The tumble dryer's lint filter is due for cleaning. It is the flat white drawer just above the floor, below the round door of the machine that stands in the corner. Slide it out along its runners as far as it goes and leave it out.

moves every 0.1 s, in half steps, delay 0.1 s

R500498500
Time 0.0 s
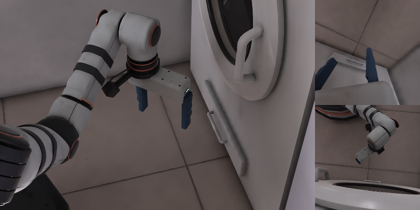C548 R489717445500600500414500551096e449683395

R500494500
R498480499e500482500
R498464499e498464499
R500458500e498456499
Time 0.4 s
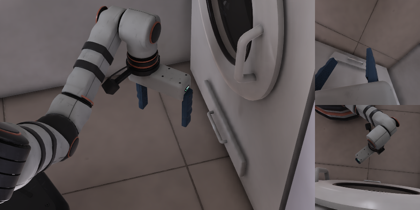C548 R489714444500600500414500551096e449682395

R500466500e500462500
R498478499e498476499
hold
hold
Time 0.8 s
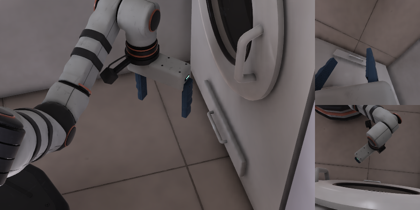C548 R488708444500600500414500551096e449674395

R500498500
hold
hold
R499498502
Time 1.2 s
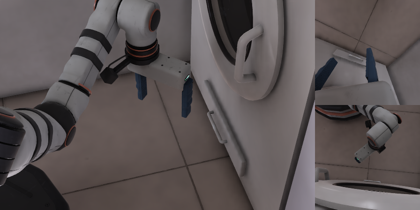C548 R489708444500600500414500551096e449674395

R500504506504498501500
R496514516509494503500
R494522528518490504500
R491530541527486508500
